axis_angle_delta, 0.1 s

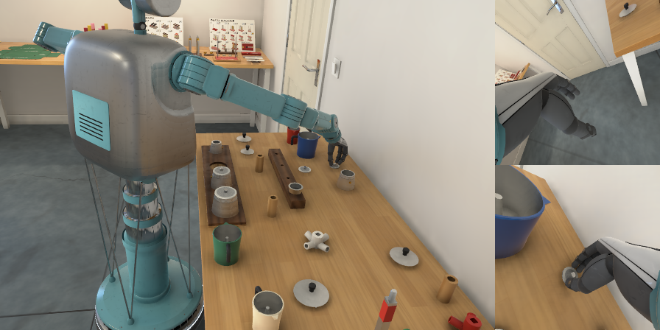R 611 -490 826, 0 0 -100, 95 -31 0, 24, tips 15 27 124, 21 67 126, 5 66 126. L 351 378 898, 0 0 -100, -98 22 0, 74, tips 15 -2 124, 21 -91 126, 4 -91 125. Base. Camera -729 -976 1532, 72 50 -48, 59 -81 5

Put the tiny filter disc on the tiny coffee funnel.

right position: 0.0 0.0 -0.5; rotation: -0.04 -0.81 -0.58 0.1; gripper: 1.4; thumb: 0.0 0.4 0.0; index: 0.0 -0.7 0.0; middle: 0.0 -0.6 0.0
left position: 0.0 0.0 0.0; gripper: 7.4; thumb: 0.0 0.1 0.0; index: 0.0 0.0 0.0; middle: 0.0 0.0 0.0
base: 0.0 0.0 0.0
